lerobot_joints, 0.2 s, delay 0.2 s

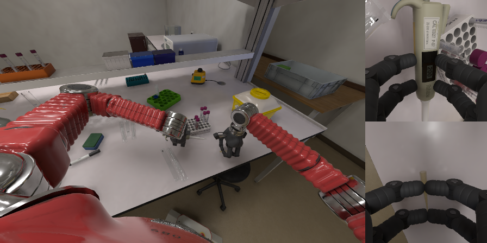R joints 59 15 -67 89 61 -100 33, 482 -22 943, -4 3 -100, 85 53 -2, 0, tips 18 -8 130, 18 6 130, -18 7 130, -18 -5 130. L joints 74 49 -94 134 39 -92 -79, 442 202 996, 51 14 -85, 82 22 53, 19, tips 19 17 146, 18 -18 146, -18 -17 146, -18 17 146. Torso joints 540. Camera 92 34 1468, 65 30 -69, 42 -91 0
{"right_j1.pos": 59.0, "right_j2.pos": 15.4, "right_j3.pos": -67.1, "right_j4.pos": 89.1, "right_j5.pos": 61.3, "right_j6.pos": -100.4, "right_j7.pos": 32.9, "right_grip.pos": 0, "right_thumb_x.pos": 18.4, "right_thumb_y.pos": -8.5, "right_thumb_z.pos": 130.1, "right_index_x.pos": 18.4, "right_index_y.pos": 6.2, "right_index_z.pos": 130.3, "right_middle_x.pos": -18.4, "right_middle_y.pos": 7.3, "right_middle_z.pos": 129.7, "right_ring_x.pos": -18.4, "right_ring_y.pos": -5.3, "right_ring_z.pos": 130.2, "left_j1.pos": 74.1, "left_j2.pos": 49.5, "left_j3.pos": -94.0, "left_j4.pos": 133.9, "left_j5.pos": 38.8, "left_j6.pos": -91.9, "left_j7.pos": -78.7, "left_grip.pos": 15, "left_thumb_x.pos": 18.5, "left_thumb_y.pos": 16.7, "left_thumb_z.pos": 145.6, "left_index_x.pos": 18.4, "left_index_y.pos": -17.9, "left_index_z.pos": 145.6, "left_middle_x.pos": -18.4, "left_middle_y.pos": -17.4, "left_middle_z.pos": 145.6, "left_ring_x.pos": -18.4, "left_ring_y.pos": 16.7, "left_ring_z.pos": 145.9, "t1.pos": 539.7}

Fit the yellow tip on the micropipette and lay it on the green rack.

{"right_j1.pos": 59.5, "right_j2.pos": 10.0, "right_j3.pos": -61.0, "right_j4.pos": 80.6, "right_j5.pos": 66.9, "right_j6.pos": -101.5, "right_j7.pos": 40.5, "right_grip.pos": 0, "right_thumb_x.pos": 18.4, "right_thumb_y.pos": -6.0, "right_thumb_z.pos": 128.8, "right_index_x.pos": 18.4, "right_index_y.pos": 0.6, "right_index_z.pos": 127.3, "right_middle_x.pos": -18.4, "right_middle_y.pos": 3.7, "right_middle_z.pos": 127.7, "right_ring_x.pos": -18.4, "right_ring_y.pos": 0.1, "right_ring_z.pos": 127.3, "left_j1.pos": 74.1, "left_j2.pos": 49.5, "left_j3.pos": -93.9, "left_j4.pos": 133.9, "left_j5.pos": 38.8, "left_j6.pos": -92.0, "left_j7.pos": -78.7, "left_grip.pos": 3, "left_thumb_x.pos": 18.5, "left_thumb_y.pos": -15.4, "left_thumb_z.pos": 126.6, "left_index_x.pos": 18.4, "left_index_y.pos": 27.2, "left_index_z.pos": 114.6, "left_middle_x.pos": -18.4, "left_middle_y.pos": 27.4, "left_middle_z.pos": 114.8, "left_ring_x.pos": -18.4, "left_ring_y.pos": -28.3, "left_ring_z.pos": 113.9, "t1.pos": 539.7}
